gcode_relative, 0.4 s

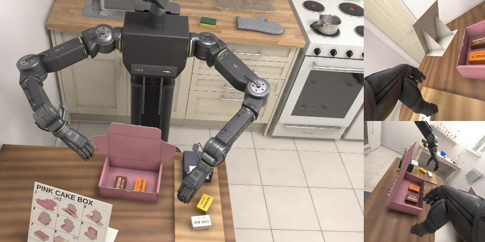R 493 -250 1023, -16 7 -98, 42 91 0, 60, tips 12 3 105, 17 75 105, 3 75 105, -10 76 102, -23 78 91. L 619 144 956, 8 -8 -99, -73 67 -11, 62, tips 12 -2 104, 18 -76 105, 3 -77 105, -11 -77 102, -23 -78 91. Base. Camera 1398 -13 2148, -69 9 -72, 2 99 10

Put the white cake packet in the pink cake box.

T1 G91 G1 X0.0 Y0.0 Z0.0 A0.0 B0.0 C0.0 S59.6
T2 G91 G1 X25.4 Y27.9 Z-5.0 A0.0 B-0.4 C23.3 S61.8
